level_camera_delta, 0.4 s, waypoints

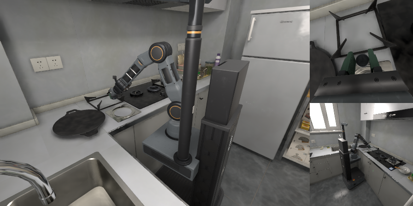R -311 422 1013, -53 64 57, 75 3 66, 35. Base. Camera 512, -1 44 90, 100 1 0

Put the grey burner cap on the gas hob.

R569501635501551499465
